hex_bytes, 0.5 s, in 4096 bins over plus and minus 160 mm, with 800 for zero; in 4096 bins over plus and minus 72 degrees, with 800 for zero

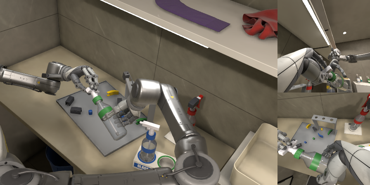R -25 759 775, -75 66 -3, 52 63 58, 64, tips 12 10 134, 25 91 136, 6 89 135, -11 91 132. L -116 719 887, 58 28 -77, -57 81 -13, 10, tips 16 -36 134, 25 -63 136, 4 -62 135, -11 -47 60. Base. Camera 976, 6 63 78, 99 -10 0

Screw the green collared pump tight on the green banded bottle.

8077FF99880080080097280984D80080079F8018067C38018017918018008027FC800800800FFF7F480480480080080080480D7F9800800800800800800
